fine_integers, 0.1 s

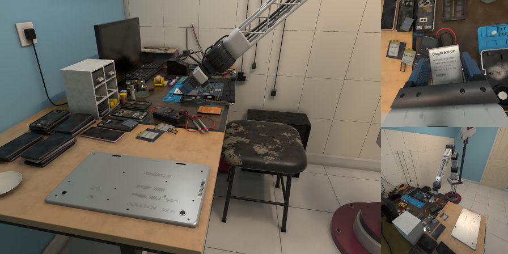R 662 868 111, 45 58 -67, 78 -63 -3, 69. Camera -199 1407 453, 74 -49 -46, -55 -84 0
66162,86772,11118,-23345,-10958,-10148,6910

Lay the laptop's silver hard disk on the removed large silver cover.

62361,91164,11110,-23158,-11168,-10247,5945
